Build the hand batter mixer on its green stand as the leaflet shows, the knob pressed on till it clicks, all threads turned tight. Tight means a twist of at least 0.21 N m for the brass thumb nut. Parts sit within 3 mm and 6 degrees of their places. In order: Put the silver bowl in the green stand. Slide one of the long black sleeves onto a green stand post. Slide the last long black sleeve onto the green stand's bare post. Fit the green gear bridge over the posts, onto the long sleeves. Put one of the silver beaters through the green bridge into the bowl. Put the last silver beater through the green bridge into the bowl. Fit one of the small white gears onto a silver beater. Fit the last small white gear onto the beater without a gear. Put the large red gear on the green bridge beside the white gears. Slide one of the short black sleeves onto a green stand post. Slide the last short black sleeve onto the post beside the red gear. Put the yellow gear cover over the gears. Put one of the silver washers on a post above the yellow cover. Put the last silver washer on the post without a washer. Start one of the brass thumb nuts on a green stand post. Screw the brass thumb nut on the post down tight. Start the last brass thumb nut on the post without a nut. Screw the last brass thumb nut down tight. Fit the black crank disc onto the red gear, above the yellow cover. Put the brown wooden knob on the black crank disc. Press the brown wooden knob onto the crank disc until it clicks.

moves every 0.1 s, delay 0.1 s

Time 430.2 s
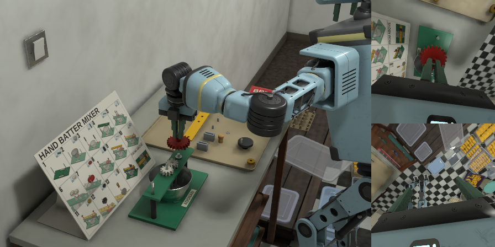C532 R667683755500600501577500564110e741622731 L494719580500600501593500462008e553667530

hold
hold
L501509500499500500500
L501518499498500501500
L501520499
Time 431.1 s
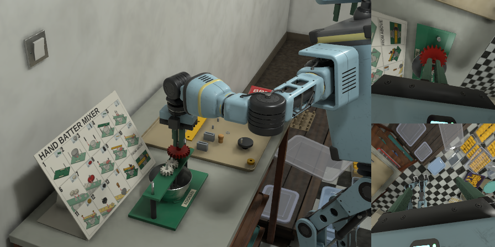C532 R667683755500600501577500564110e741622730 L494728580499600499592500462008e553667530

hold
L500500500
L500501500
L500503500
L500505500
L500505500
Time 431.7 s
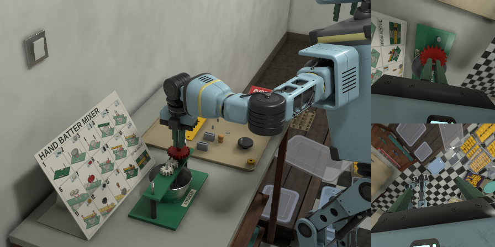C532 R667683755500600501577500564110e741622730 L494729580499600499592500462008e553667530

L500505500
L500506500
L500506500
L500504500
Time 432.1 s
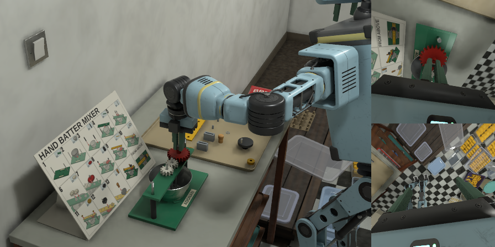C532 R667683755500600501577500564110e741622731 L494731580500600499592500462008e552667530

hold
hold
L500501500500500500511
hold
hold
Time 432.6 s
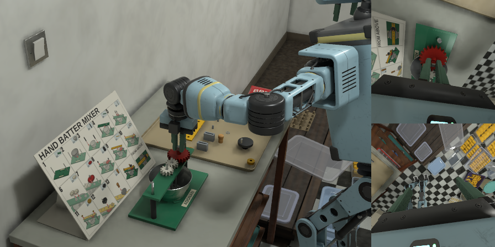C532 R667683755500600501577500564110e741622731 L494732580499600499592500462019e552667530

hold
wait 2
L500487500e501504499
L500475503500500500515
L501475519
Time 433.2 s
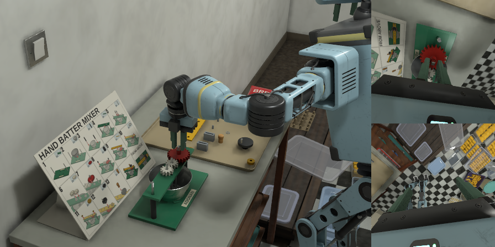C532 R667683755500600501577500564110e741622731 L494728580499600499592500462020e553667530

L502484537
L501501552
L501516559
L502522561500501500500
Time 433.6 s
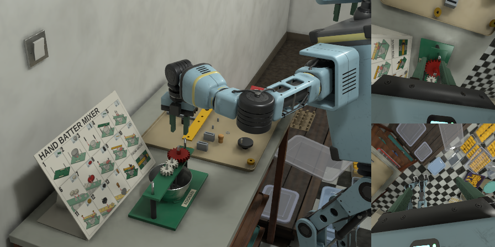C532 R667683755500600501577500564110e741622730 L495723594499600499593500462034e546669536

L502522561
L502523561
L502523561
L502523561500501500500
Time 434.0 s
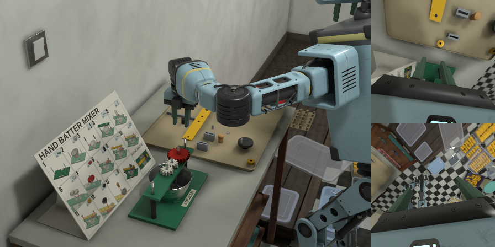C532 R667683755500600501577499564110e741622730 L496733620499600499592500461034e533674553

L502522561e480513551
L502522561e484512552
L501522560e488513555
L502523559
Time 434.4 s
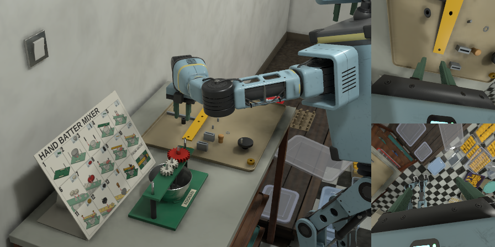C532 R667683755500600501577499564110e741622730 L497744650500600499592500461034e524680575

L502521556
L502521544
L501518531
L500514516
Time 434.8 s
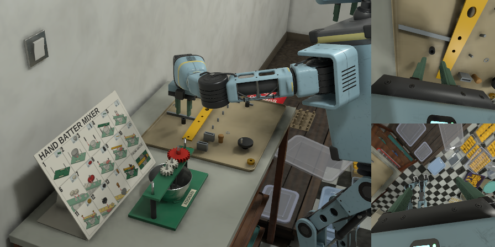C532 R667683755500600501577500564110e741622731 L498753670500600499592500460034e522686598

L500510505
L499506500
hold
hold
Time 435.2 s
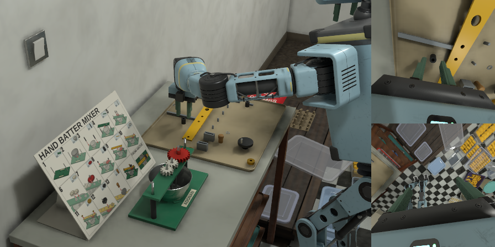C532 R667683755500600501577500564110e741622730 L498757674500600499592500461034e523689603

hold
hold
L500509500501501501500
L500518500
L501519499
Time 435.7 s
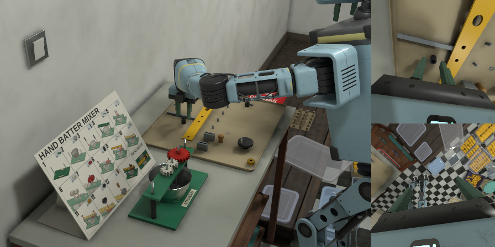C532 R667683755500600501577500564110e741622730 L498760674499600500592501460034e523689603

L501514500
L500507500
hold
hold
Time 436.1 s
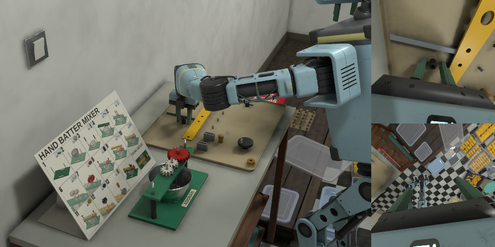C532 R667683755500600501577500564110e741622731 L498765674499600500591501460034e524692603

L500500500500500500475
hold
hold
hold
hold
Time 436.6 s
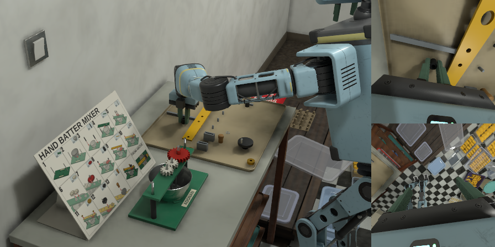C532 R667683755500600501577500564110e741622731 L498765674499600500591501460017e524692603

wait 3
L500487500
L500474497
L497464483
L495463466
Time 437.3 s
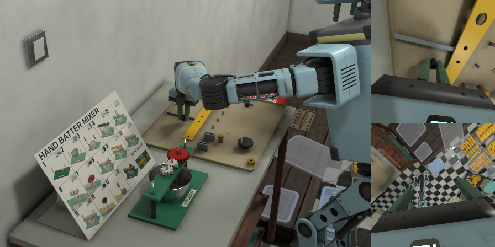C532 R667683755500600501577500564110e741622730 L498759674499600500591502460017e523689602

L492468451
L491478442
L490483438
L491483438
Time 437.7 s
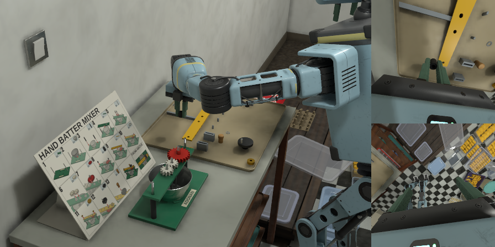C532 R667683755500600501577500564110e741622731 L495746655498600500591502460017e523683582

L491482438500499500500
L491483438
L491483438
L490483439
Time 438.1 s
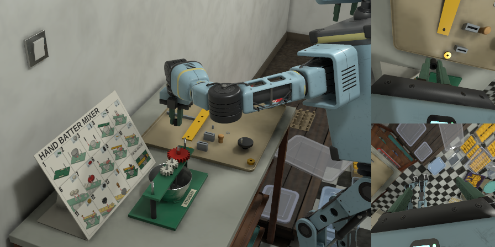C532 R667683755500600501577500564110e741622731 L491739631498600501592502460017e529677560

L490483439
L490482439
L490482438500499500500e523491470
L491483438e523495474
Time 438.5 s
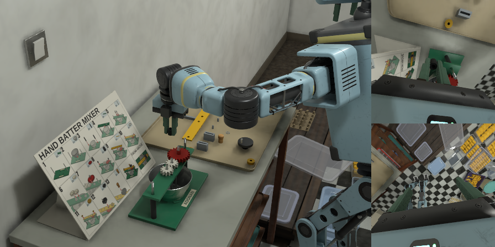C532 R667683755500600501577500564110e741622731 L487732605498600500592502460017e539671544

L491483439
L491482439
L490482439
L490483438
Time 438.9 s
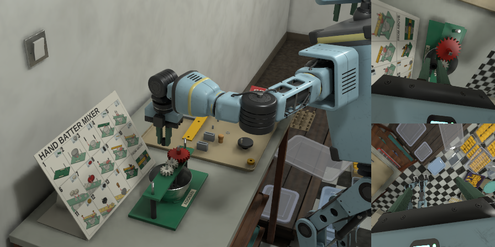C532 R667683755500600501577500564110e741623730 L482723575498600501592502461017e548668534

L490483438500499500500e510498492
L490483439e507499495
L492487445e502500498
L493494453e498500501
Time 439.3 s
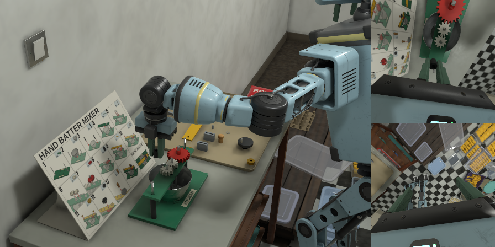C532 R667683755500600501577500564110e741623730 L478716551499600501592502462017e553667530

L495506472
L498515490
L499514499
L500509500
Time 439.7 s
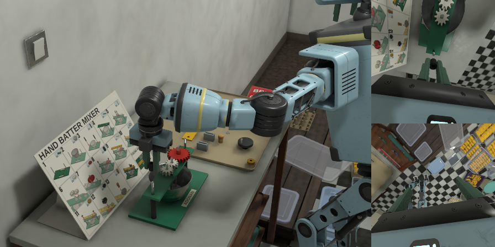C532 R667683755500600501577500564110e741623730 L475717535499600501592502462017e553667530

hold
hold
hold
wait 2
L500508500499500499500
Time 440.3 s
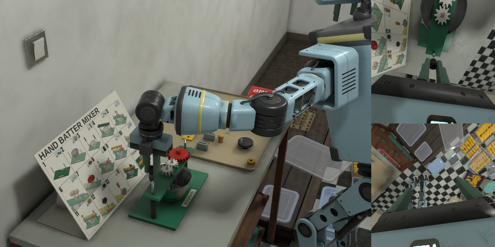C532 R667683755500600501577500564110e741623730 L475719534498600500592502462017e553667530

L500516500
L500518501499500499500
L500514500
L501508500
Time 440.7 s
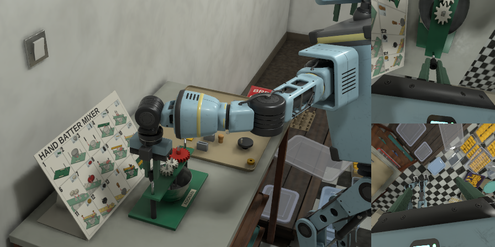C532 R667683755500600501577500564110e741623731 L475723535500600499592500462017e552667530

hold
hold
hold
hold
L499501499
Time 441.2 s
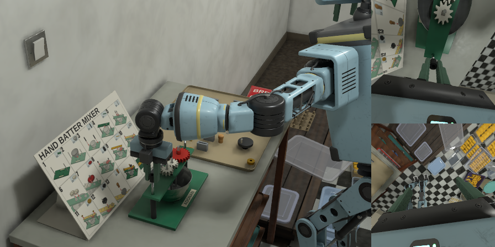C532 R667683755500600501577500564110e741623730 L475726535500600499592500462017e552667530

L499503499
L500505500
L500506501
L500505500
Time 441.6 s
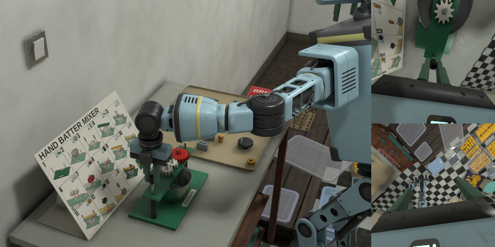C532 R667683755500600501577500564110e741623730 L475728534500600499592500462017e552668530

L500505500
L500506500
L500506500
L500505500
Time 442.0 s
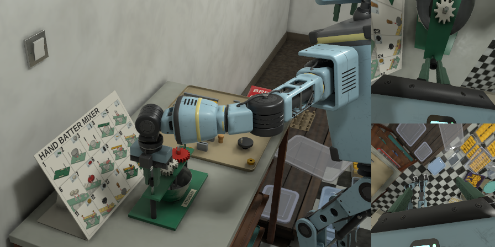C532 R667683755500600501577500564110e741623730 L475730534500600499592500462017e552668531

L500505500
L500506501
L500506500
L500505500
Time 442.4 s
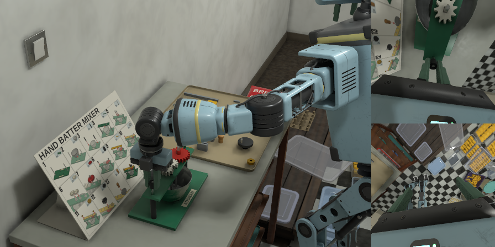C532 R667683755500600501577500564110e741623730 L475733535500600499592500462017e552668531

L500505500
L500505500
L500506500
L500506500
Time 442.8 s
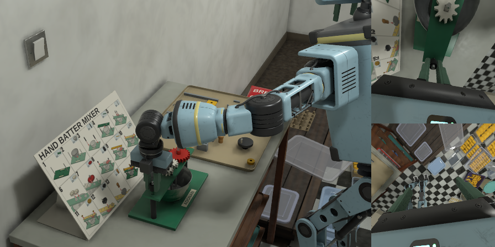C532 R667683755500600501577500564110e741623730 L475735534500600499592500462017e552668531

L500505500
L500505500
L500505500
L500506500
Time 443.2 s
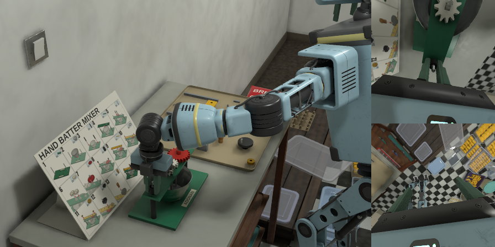C532 R667683755500600501577500564110e741623730 L475737534500600499592500462017e551668531

L500504500
L500502500
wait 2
L500500500500500500512
hold
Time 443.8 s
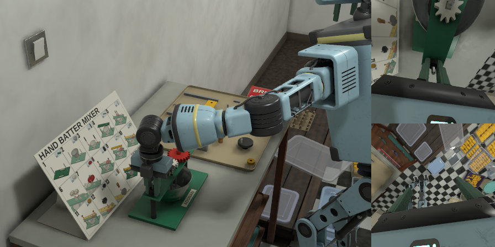C532 R667683755500600501577500564110e741623730 L475739535500600499592500462017e551669531

hold
hold
hold
hold
L500488500e502501498
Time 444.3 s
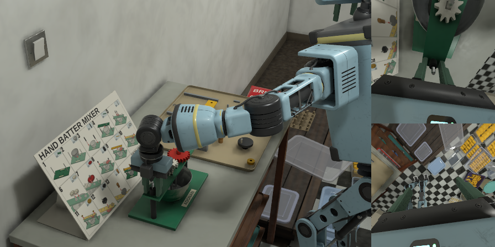C532 R667683755500600501577500564110e741623730 L475739535500600499592500462029e551669531

L500473501e503500497
L502458504e507498495
L507451510500500500506
L517463526500500500500
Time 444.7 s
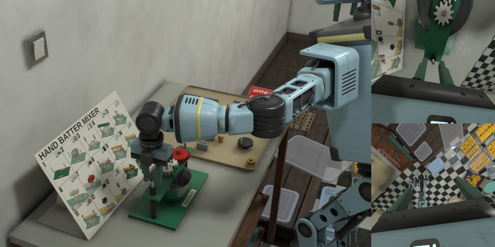C532 R667683755500600501577500564110e741623731 L475728535500600499592500462029e553668530

L527484542499501499500
L533500551499502499500
L535509553500502500500e513500492
L535513554501502500500e508502495
